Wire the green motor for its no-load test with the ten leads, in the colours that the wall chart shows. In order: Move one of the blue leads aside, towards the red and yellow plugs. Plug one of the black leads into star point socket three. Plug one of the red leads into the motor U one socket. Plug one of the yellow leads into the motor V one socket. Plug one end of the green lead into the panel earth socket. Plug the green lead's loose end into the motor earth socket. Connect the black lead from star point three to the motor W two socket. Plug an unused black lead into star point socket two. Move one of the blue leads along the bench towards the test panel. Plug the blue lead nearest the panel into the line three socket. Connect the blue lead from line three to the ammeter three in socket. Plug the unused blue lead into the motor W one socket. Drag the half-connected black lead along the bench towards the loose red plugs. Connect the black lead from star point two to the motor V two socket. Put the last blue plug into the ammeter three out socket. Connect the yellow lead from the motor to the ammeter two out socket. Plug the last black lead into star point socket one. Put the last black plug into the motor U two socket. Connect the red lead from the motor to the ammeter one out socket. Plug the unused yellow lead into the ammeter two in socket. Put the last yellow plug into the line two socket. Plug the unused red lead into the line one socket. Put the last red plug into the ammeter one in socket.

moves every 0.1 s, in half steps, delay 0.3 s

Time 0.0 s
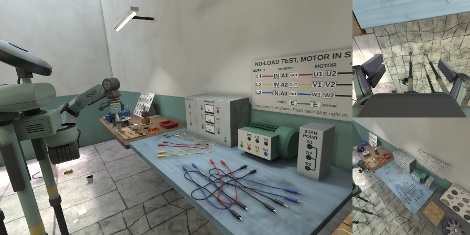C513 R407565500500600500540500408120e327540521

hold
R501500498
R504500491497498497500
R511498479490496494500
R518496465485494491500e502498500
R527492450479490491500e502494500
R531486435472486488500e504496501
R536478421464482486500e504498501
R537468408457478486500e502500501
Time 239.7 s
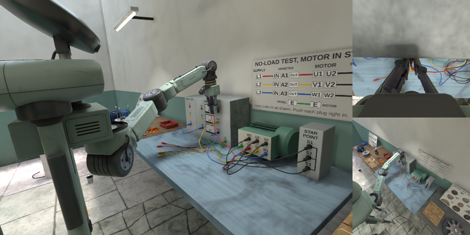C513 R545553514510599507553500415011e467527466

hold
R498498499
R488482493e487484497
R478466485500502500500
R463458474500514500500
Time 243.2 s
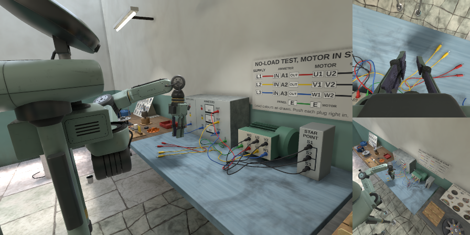C513 R489569467489599489431500572026e408529467

R468516471500554502500e478510495
R473514474498548500500e482524500
R476512479498538500500e484522500
R484508485499526502500
R492504492500518502500
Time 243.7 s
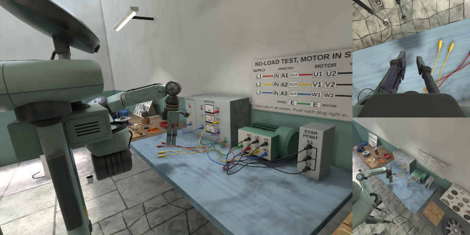C513 R480574459484599497477500597026e402531466

R497504497500508500500
R498502499
hold
hold
hold
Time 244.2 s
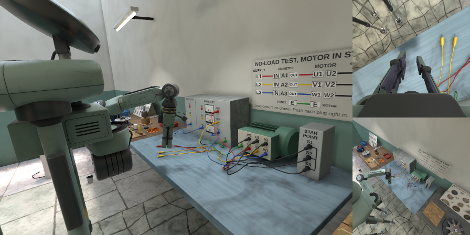C513 R477576456484599500496500600026e399535466

B502504500
B503511500
B505518500
B507525500
B508531500
B509535499
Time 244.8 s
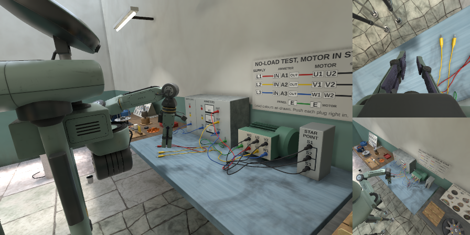C513 R477576458483599499495500600026e399535468

B510537499
B511539500
B510539500
B510537500
B509534499
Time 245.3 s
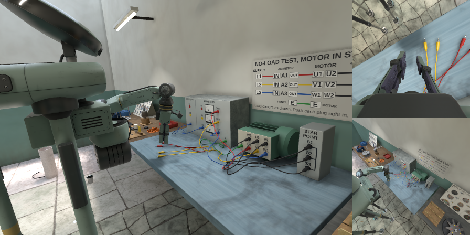C513 R472576474484599499496500600026e394535484

B508530499
B506523500
B504517500
B503510500
hold
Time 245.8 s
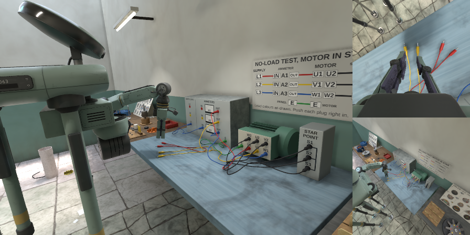C513 R466576494484599499496500600026e389535504

hold
hold
hold
hold
hold
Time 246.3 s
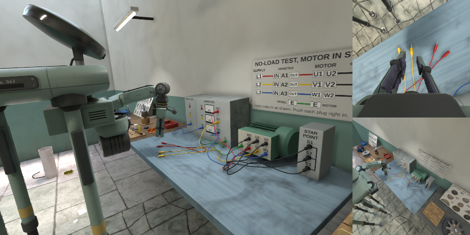C513 R465576499484599499496500600026e387535509

R504518501
R507538502e503514505
R502548501e493502498
R496546499e485488489
R492536500e483494490
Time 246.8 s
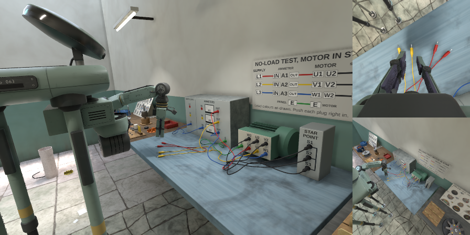C513 R465577499484599499496500600026e388536509

R492526500e486506495
R494512499e491508498
R498504500e496502499
hold
hold
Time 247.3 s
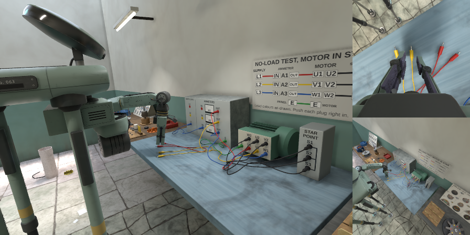C513 R465588499483599499496500600026e385536508

hold
R506516501500496500500
R513534501500494500500
R515542502500494500500
R516542504500494500500e511512510
R511534502
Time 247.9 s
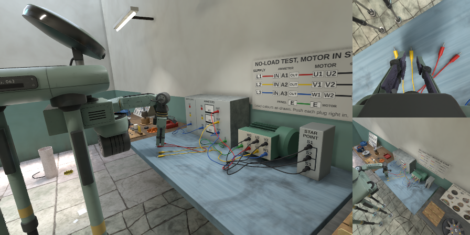C513 R465590499484599499495500600026e385537508

R506526501500498500500
R502522501
R500520500
hold
R500504500
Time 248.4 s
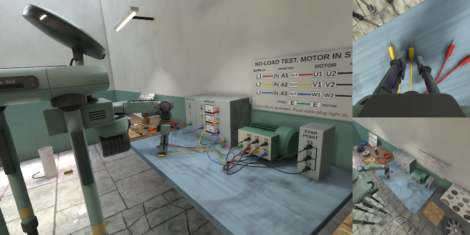C513 R468600500483599498490500600026e388541511

R500504500500500500474
hold
hold
hold
hold
hold
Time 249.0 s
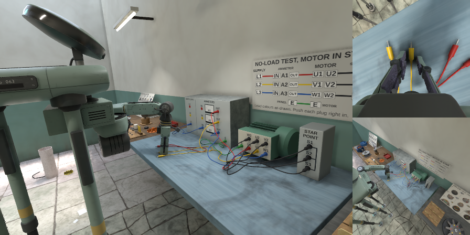C513 R468602500484599498490501600026e388542511

hold
hold
hold
hold
hold
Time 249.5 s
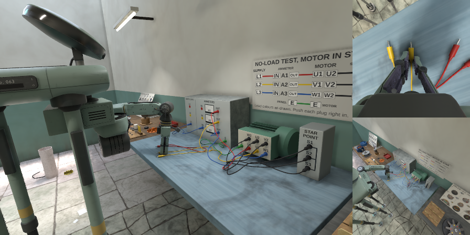C513 R468603499484599497490501600012e388543511

hold
R503492505502492500500
R506480509502484500500
R511466510500478500500
R513458511500472500500e512470497
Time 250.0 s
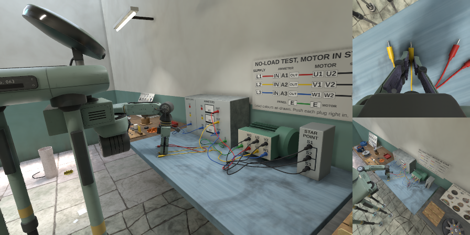C513 R468603499484599498490501600011e388542511

R513460511500472500500e509468496
R511468510500476500500
R508476506500484500500
R505484503500490500500
R503492503500494500500
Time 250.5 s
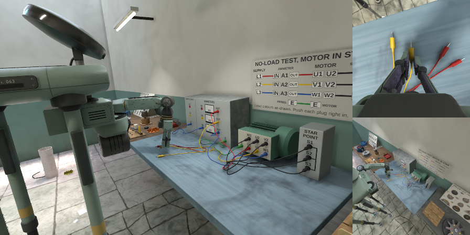C513 R470595502484599496472500596011e390537510

R500498502
hold
hold
hold
hold
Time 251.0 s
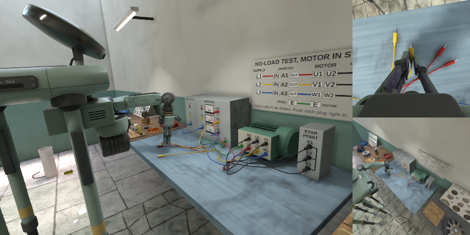C513 R472590503485599493461500592011e391535510

R500500498
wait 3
R505498505500488500500
R511494510500476500500
R516490515500462500500e510482498
R521486520500452500500e511472495
R524482523500444500500
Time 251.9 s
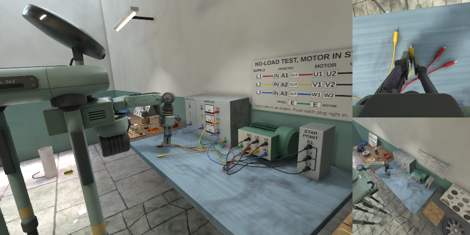C513 R473590504485599493455500589011e391535510

R527482524502442500500
R527482524502440500500e511476495
R526482522500440500500e511474493
R526482522500442498500e509498502
R527482524501442498500e508514508
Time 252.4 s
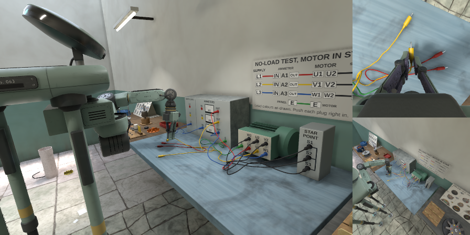C513 R478586509490599487422500563011e394529510

R526484522500440500500e509500504
R526484522500440500500e512502505
R524482523502442500500e510510508
R524482523500440500500e509498502
R526484520500442500500e511500503
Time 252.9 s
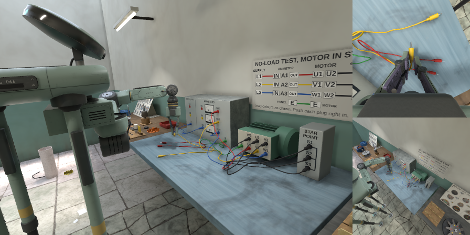C513 R486581516499599483400500505011e397527510

R526482522500440500500e512506505
R526484522500442500500
R526482522502442500500e513498503
R526482522502440500500e514502505
R526484520500440500500e513498503
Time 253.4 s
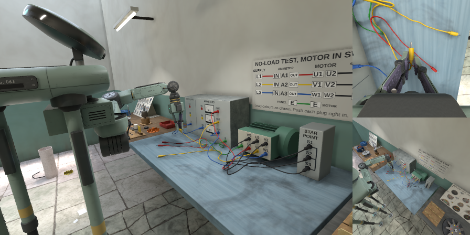C513 R493576522508599485413500451011e400529511

R526484522500440500500e516504506
R528482520502440500500e517498504
R526482520502442500500e518488500
R528480522500440500500e524498504
R526484522500442498500
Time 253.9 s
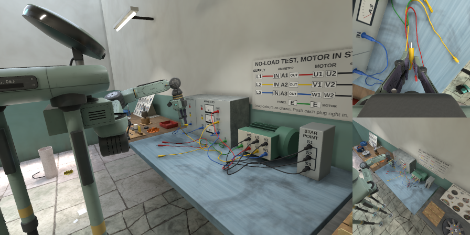C513 R500571528514599492452500412011e405528513

R526484520500442500500e526498504
R528482522500440500500e532500505
R528484520500440500500
R526484520502444500500
R525488519502452500500e532502505
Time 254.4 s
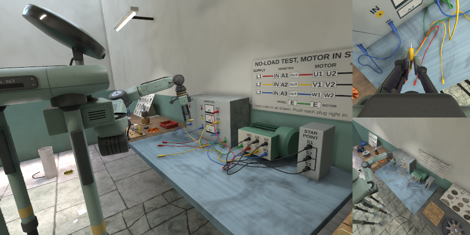C513 R507566533516599501506500400011e411527514

R530502521500462500500e537516509
R532520523500476500500
R529524518502488500500
R521522511
R510512506
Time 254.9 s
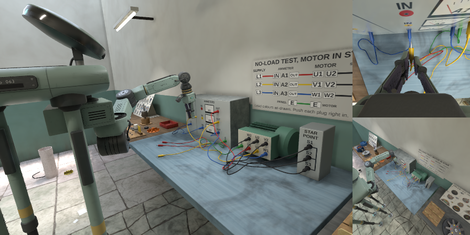C513 R515565539514599507549500413011e421527514

R503504503500500500500
hold
hold
hold
R503502505501498498500
R508504508
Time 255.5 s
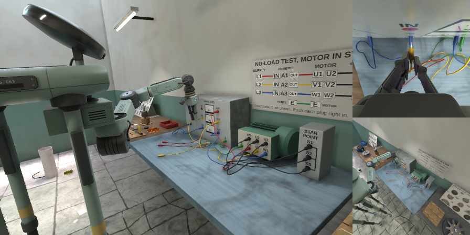C513 R519569541514599508552500414011e425529515

R510504508501498498500
R510502506
R510500506
R512500507
R517500510
R517500510
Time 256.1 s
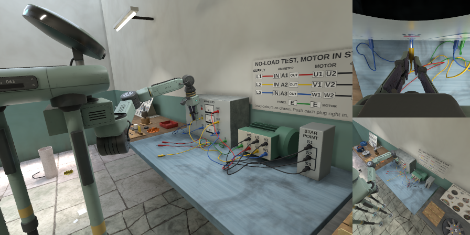C513 R521569543515598510553500415011e426530516

R517500512
R517500510
R515500509
hold
hold
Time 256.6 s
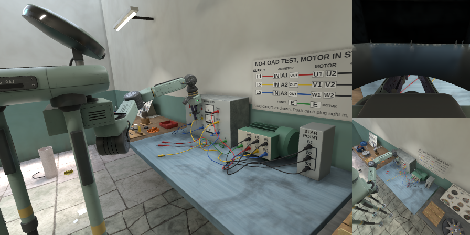C513 R524569545514599509553500415011e431531516

R502500501
R496500499e485494499
Re487494499
hold
hold
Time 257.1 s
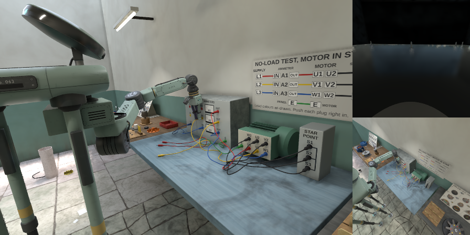C513 R525569546514599509553500415011e432531516

R498500499500500500515
hold
hold
hold
hold
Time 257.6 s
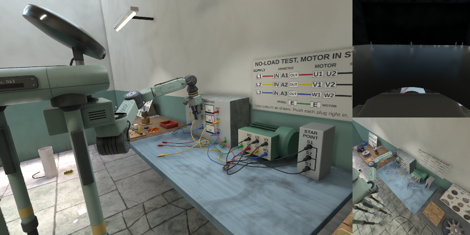C513 R525569545515598510553500415013e431530516

hold
R498496499
R488482493
R478466485500502500500
R465458476500512500500
R457462469500526500500e457484494
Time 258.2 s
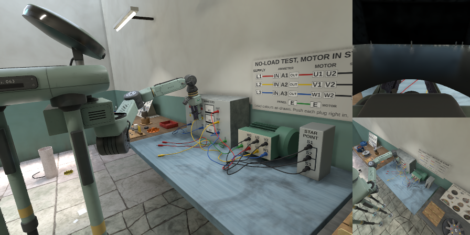C513 R524569545515598510553500415026e430530515

R459482469498540500500e458498498
R466502469499552502500e466516504
R471514472499556502500e469526508
R470516470498558500500e469528508
R468514471498558500500e470528505
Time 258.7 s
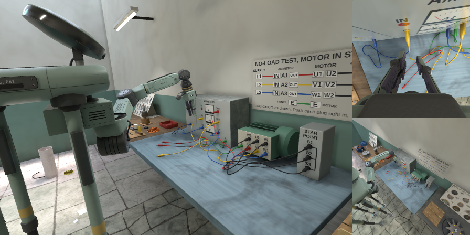C513 R515560539517598507536500407026e421527514

R471514472500558500500e476524504
R470516470500558500500
R470514470500558502500
R470514470499558502500e482522502
R470516470499558502500e478498495
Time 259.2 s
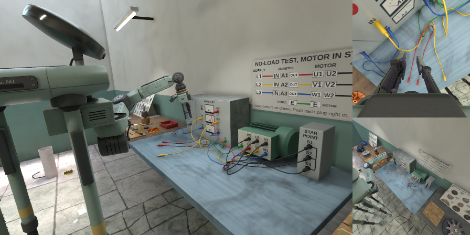C513 R507564531518598497483500401026e412534516

R471514472500556500500e478496495
R470512470500556500500e478492493
R470514470498558500500e480492493
R471514472500558502500e484500496
R470514470500560502500e484492494
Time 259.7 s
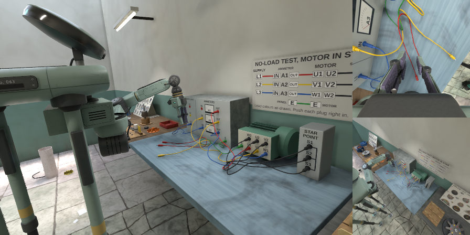C513 R499568523514598489434501425026e406538516

R472514468500558500500e484494494
R472514470500558500500e484488492
R470514470498558500500e484488492
R470512470498556500500e489502497
R472514468500558500500e486498495
